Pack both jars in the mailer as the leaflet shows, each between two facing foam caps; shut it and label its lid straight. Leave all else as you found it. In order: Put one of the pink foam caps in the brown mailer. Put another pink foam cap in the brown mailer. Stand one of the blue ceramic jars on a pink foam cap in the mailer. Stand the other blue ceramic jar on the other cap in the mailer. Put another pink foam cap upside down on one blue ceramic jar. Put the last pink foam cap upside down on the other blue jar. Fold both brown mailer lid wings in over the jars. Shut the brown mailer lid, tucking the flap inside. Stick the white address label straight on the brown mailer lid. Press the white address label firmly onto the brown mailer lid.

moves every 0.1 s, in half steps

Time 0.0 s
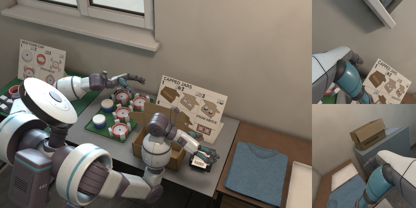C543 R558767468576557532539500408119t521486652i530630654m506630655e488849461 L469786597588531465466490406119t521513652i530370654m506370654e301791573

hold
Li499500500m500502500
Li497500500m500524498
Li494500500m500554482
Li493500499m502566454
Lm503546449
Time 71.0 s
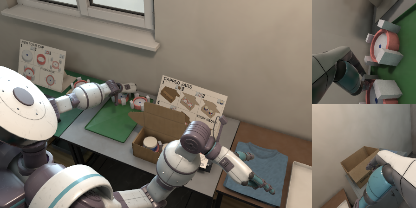C543 R588711394579557521525500403083t521486652i522625654m508554593e492787409 L449831637485576563407511465003t521459653i524425655m509447590e360756515

L500498500m500500496
L500488500m500500496
L500476500m500500497
L500468500
L498472500m500499498
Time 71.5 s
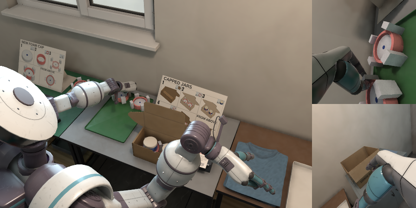C543 R588711394579557521525500403083t521486652i522625654m508554593e492787409 L449827637485576563407511465002t522458653i524425655m509446584e358755516

L500482500
hold
hold
hold
hold
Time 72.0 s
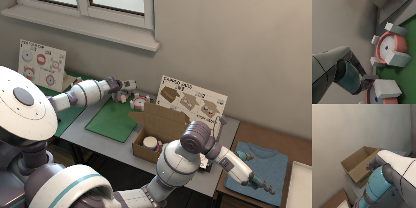C543 R588711394579557521525500403083t521486652i522625654m508554593e492787409 L449825637485576563407510465003t522458653i524425655m509445583e357754516

R498508514498496496500t500502500i500502499e502520470 L500486500
R498516530496492490500e499540438 L500470500
R495530552490486482500t500501500e471558422 L498454498500502498500
R491536568488484474500e461564399 L498446494500502496500
R485548588484484466500e478570350 L490452478498500488500
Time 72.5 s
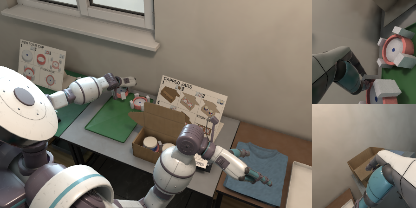C543 R587716403584549524532491406080t521488652i522622655m508554593e488797395 L449817637487576563407512466002t522458653i524426655m509445583e353752517

R481552596483484458500e504560314 L487462454498502476500
R477560600481482456500e498546330 L479464432498504466500
R469560598481480456500e484530366 L477466416497504460500
R461558597479478454500 L473468408495504460500
R453556595477476454500 L471470404493506460500
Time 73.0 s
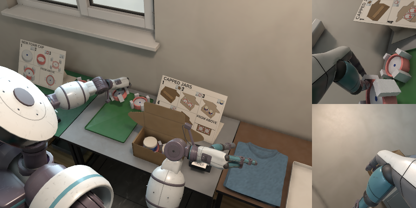C543 R581729428593520530536463415080t522488652i522622655m508554593e486807358 L445808620509579561413536467002t522458653i524426655m509445583e329757509

R447558589477472456500 L473472402489508462500
R441556581479468458500e513494396 L475472402487508462500
R435552573479462460500e527486394 L477470404482508464500
R429550569479460460500e539478399 L477472404478510466500
R425550565479456462500e545472407 L479470406476510466500
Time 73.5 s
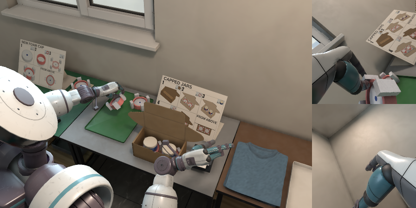C543 R564742449584495553538434435080t522488652i522622655m508554593e489806333 L440800594538578549425557466002t522458653i524426655m509445583e307757496

R423546561478454464500e553464415 L481470406472510468500
R421544557478454468500e561458425 L485472404468510468500
R419540553480452468500e569452437 L489466406464510468500
R419538553478452470500e573448449 L497468406460508467500
R419540553478452470500e577446461 L505466408458508467500
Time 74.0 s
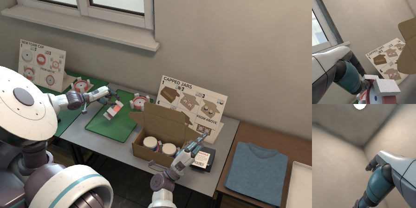C543 R542753465555488583536414463080t522488652i522622655m508554593e503796317 L438791569562574524440565454002t522458653i524426655m509445583e291749489

R417536553476452470500e578444473 L515466410460506465500
R415538553474452472500e578444485 L525470414462504463500
R415538553472452472500 L541474417469502460500
R415536555472454472500 L553474421475502456500
R417538557470456472500 L563480423483502454500
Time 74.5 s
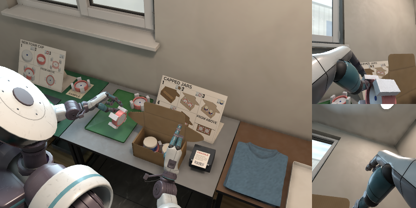C543 R519763479517498598521402495080t522488652i522622655m508554593e520784315 L447782547584554503460565436002t522458653i524426655m509445583e290758480

R417538559468458472500 L569484429489502452500
R417538561466460472500e567454543 L573488433493502452500
R419538563468462472500e565456555 L573490435495504454500
R429534559472466472500e559458563 L567494443495504462500
R439530553476470476500e553460565 L557494453494504470500
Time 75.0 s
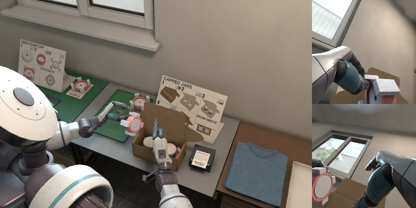C543 R497774494489523597495403523080t522488652i522622655m508554593e534776326 L465777530598518498485571431002t522458653i524426655m509445583e305779471

R455522539484478482500e545462555 L540496465494502478500
R468514526490484486500 L528496476496502486500
R484504514494490492500 L514498488
R494500506 L504498496
hold
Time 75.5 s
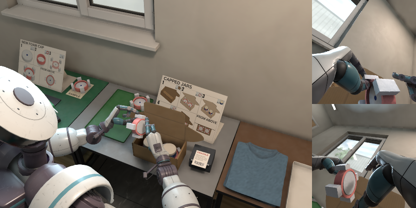C543 R490778500480533592482406529080t522488652i522622655m508554593e540770335 L471776524600507496492570429002t522458653i524426655m509445583e312785468

hold
hold
hold
hold
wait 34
R490502512502500500500
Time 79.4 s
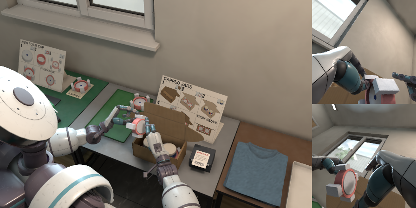C543 R490778500480533592482406529080t522488652i522622655m508554593e541770335 L471776524600507496492570429002t522458653i524426655m509445583e312785469

R478506524 Lt501495499i500504499
R468508534504500498500
R466508534504500498500
R466510530
R468512524
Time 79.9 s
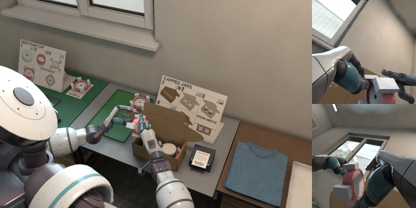C543 R482780508480531593481406527080t522488652i522622655m508554593e536776343 L471776524600507496492570429001t522457653i524426655m509445583e312785469

R474510520
R478510516
R486506510
hold
hold
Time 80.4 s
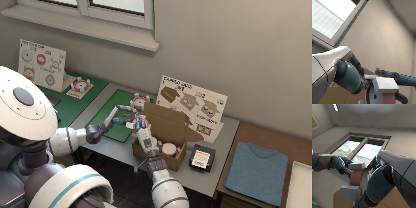C543 R478782510480531593481406527080t522488652i522622655m508554593e532780346 L471776524600507496492570429001t522457653i524426655m509445583e312785469

hold
Rt500508501i499499499
Rt500512501i499495499
Rt500513501i500493499
Rt500511500i500493499
Rt500511500i500493499
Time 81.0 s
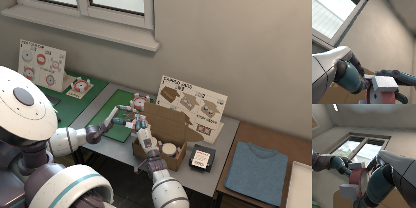C543 R478782510480531593481406527061t522502653i522613655m508554593e532780346 L471776524600507496492570429001t522457653i524426655m509445583e312785469

Rt500505500
Rt500499500i500500499
Rt500504501i500497501m500500499
Rt500505500m500500496
Rt500507500i500495501
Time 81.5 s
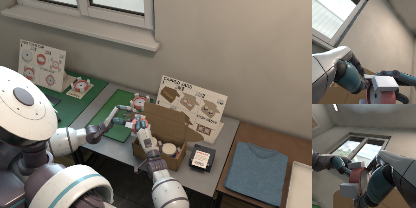C543 R478782510480531593481406527055t521507653i521610655m508554590e532780346 L471776524600507496492570429001t522457653i524426655m509445583e311785469

Rt500505500m500500496
Rm500500496
Rm500500496
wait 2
Lt500498499i500503499
Lt500499500i500499500
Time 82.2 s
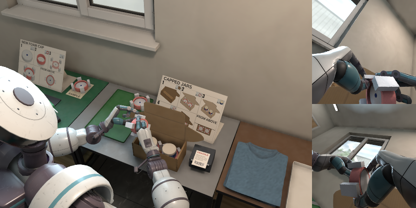C543 R478782510480531593481406527053t521508653i521609655m508554585e532780346 L471776524600507496492570429001t522457653i524426655m509445583e312785469

Lt500501500
Li500499500
Lt500501500i500499500
Lt500501500
Lt500505500i499495500m500500501
Lt500508500i499493500m500500503
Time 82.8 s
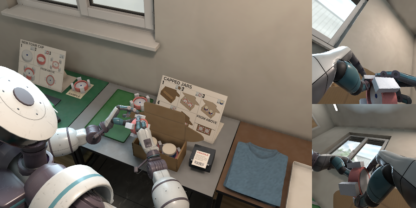C543 R478782510480531593481406527053t521508653i521608655m508554585e532780346 L471776524600507496492570429007t522461653i523422655m509445584e312785469

hold
Lm500500503
Lm500500503
Lt500501500
Lm500500503
Lm500500503
L494502504
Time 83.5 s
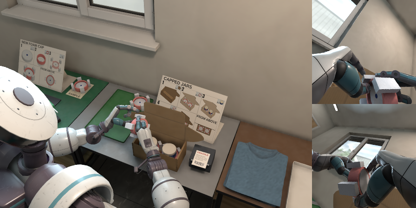C543 R478782510480531593481406527053t521508653i521608655m508554585e532780346 L471776524600507496492570429015t522467653i523417655m509446590e312785469

L482508514m500500503
L468514524
L456518531
L459512541502498504500
L473498556506494516500
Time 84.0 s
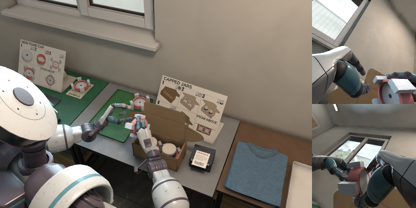C543 R478782510480531593481406527053t521508653i521608655m508554585e532780346 L463779532600509497491571430015t522467653i523417655m509446593e306779472

R506502500498500496500 L495484572510492530500
R514504498494500490500 L513478590513490542500
R524508494486502482500 L525486602517490548500
R532512492480504472500 L531498606519490552500
R540516491474506464500 L531510606521492554500
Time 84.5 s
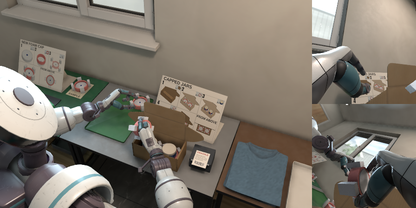C543 R483784509488542590467413537053t521508653i521608655m508554585e534778344 L467778556589545508469572438015t522467653i523417655m509446593e309773483

R544516491471508458500 L531520604523494554500
R546522489465508454500 L531528602525494554500
R548526491463506453500e486514496 L531538598525494554500
R554526493463502455500e514488512 L531544592525494554500
R558526497463498457500e542460529 L531546590525496554500
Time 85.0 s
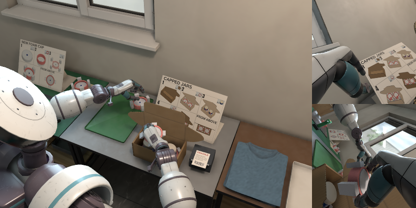C543 R497791506513567573441446560053t521508653i521608655m508554585e533779341 L473789582560576525439563452015t522467653i523417655m509446593e323764501

R558526499461494457500 L531548588525496554500
R556524503463490455500 L529550588525494554500
R550524505465490458500 L529554582525494552500
R544524505469490462500 L525552580525494552500
R532522504476492470500 L525550580527492552500
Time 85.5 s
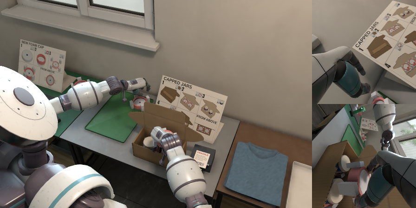C543 R511799506536576554424490564053t521508653i521608655m508554585e545765352 L478802604520587544417540460015t522467653i523417655m509446593e345759512

R522518504484494478500 L525550578527492552500
R512516502490498488500 L523550568525492550500
L519544560521492546500
R500500500 L515538544518492536500
L512532528514494526500
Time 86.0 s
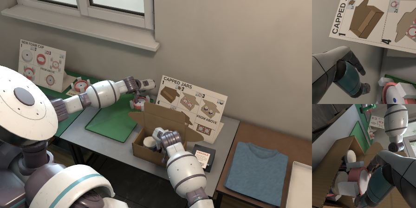C543 R514801506541576550422500563053t521508653i521608655m508554585e547763356 L481813621486579560410514459015t522467653i523417655m509446593e370757515

L506524514508498514500
L504512504504500506500
L500502500502500502500
hold
hold
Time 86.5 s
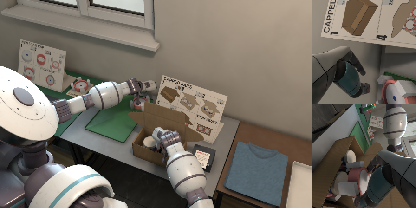C543 R513801506541576550422500563053t521508653i521608655m508554585e547763356 L481815622482577561409511459015t522467653i523417655m509446593e375758515

R504506504498492502500
R510512508498486506500
R514522508498486506500
R510536506498490506500
R506546504 L500502500
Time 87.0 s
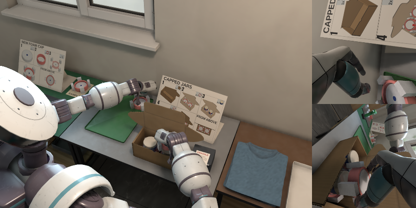C543 R515806508533579552417497556053t521508653i521608655m508554585e549759357 L481815622482577562409511459015t522467653i523417655m509446593e375758514

R502550500
R500546498
R500534500
R500524500
R500522500i500498500m500500499
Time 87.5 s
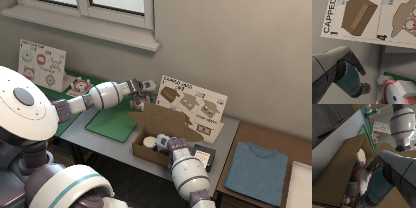C543 R515816508533579552417497556053t521508653i521608655m508554585e547762357 L481815622482577562409511459015t522467653i523417655m509446593e375758514

R500512500t500501500i500499500m500500499
Rt500499500i500501500m500500501
Rm500500501
Rt500499500i500501500
Rt500499500i500501500
Rt500497500i500503500
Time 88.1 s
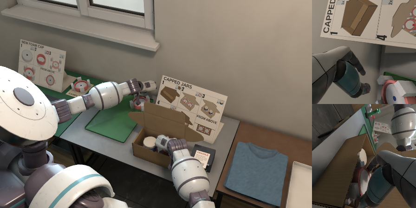C543 R515817508533579552417497556056t521506653i521611655m508554585e547763357 L481815622482577562409511459015t522467653i523417655m509446593e375758514

Rt500493500i500505500m500500502
Rt501494500m500500505
Rt501497500m500500506
hold
Rt500498500m500500503
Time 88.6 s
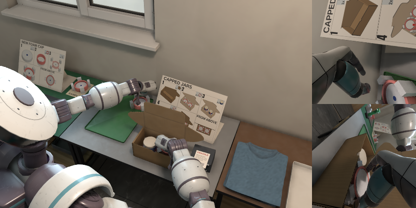C543 R515817508533579552417497556063t521501653i521615655m508554591e547763357 L481815622482577562409511459015t522467653i523417655m509446593e375758514

hold
hold
hold
Rt501497500
Rt501497499i501500500
Rt500501500i500498500
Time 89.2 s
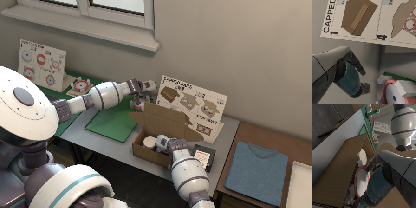C543 R515817508533579552417497556064t521501653i521616655m508554593e547763357 L481815622482577562409511459015t522467653i523417655m509446593e375758514

Rt500502500i500497500m500500499
R500498500t500501500i500499500
Rt500499500i500501500m500500501
Rt500498500m500500501
R500496500i500501500
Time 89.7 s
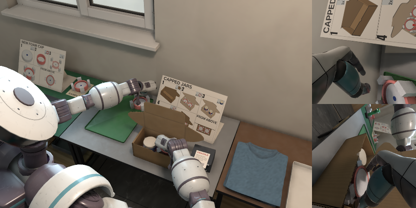C543 R515817508533579552417497556064t522501654i521617654m508554593e547763357 L481815622482577562409511459015t522467653i523417655m509446593e375758514

R500488500t500497500i500501500
R500478500t500497500i500502500
R500470500t500496500
R498466498t499496500
R496460494
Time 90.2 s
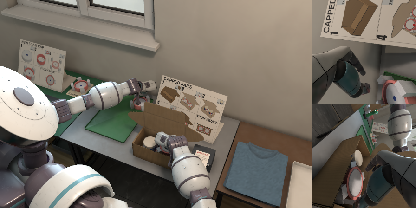C543 R515810508533579552417497556070t521497654i521619654m508554593e548761357 L481815622482577562409511459015t522467653i523417655m509446593e375758514

R494456490
R494460490i500501500
R494470492
R496484496
hold
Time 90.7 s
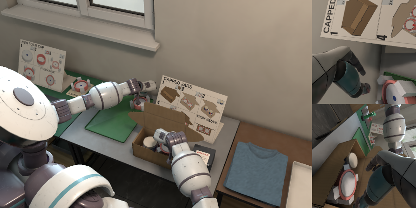C543 R514802506533579552417497556071t521496654i521620654m508554593e550759356 L481815622482577562409511459015t522467653i523417655m509446593e375758514

hold
L500516502
L500532504
L500546504500500502500
L502544504
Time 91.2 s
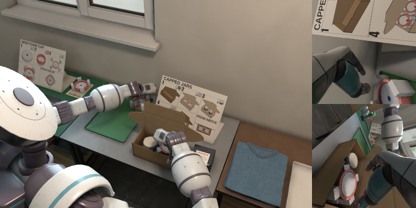C543 R514803506533579552417497556071t521496654i521620654m508554593e550759356 L481822622481577561409510459015t522467653i523417655m509446593e377759513

L500542502
L500540500
L500536498
L500532498
L498520500
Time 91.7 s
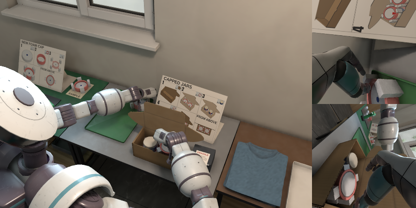C543 R514803506533579552417497556071t521496654i521620654m508554593e550759356 L481831622481577561409510459015t522467653i523417655m509446593e381762511

hold
hold
L500500498t500498500i501503500
Lt500495500i501507500
R500500500
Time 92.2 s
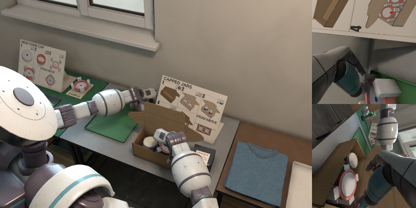C543 R514803506533579552417497556071t521496654i521620654m508554593e550759356 L481831622481576562409510459010t522464653i524421655m509446593e381762511

Lt499495500i500507500
Lt500496500i501506500
Lt500496500i501507500
Lt500499499i500503499
Lt501495499i501506498m500500498
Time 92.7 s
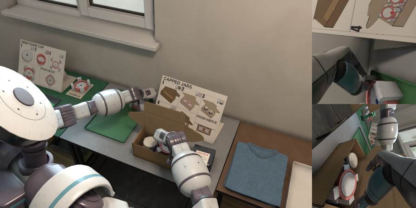C543 R514802506533579552417497556071t521496654i521620654m508554593e550759356 L481831622481576562409510459005t521461653i524427656m509446593e381762511

Lm500501496
Lt501493499
L500498500t500494499m500500496e498492504
L500488500m500500496
L500474502
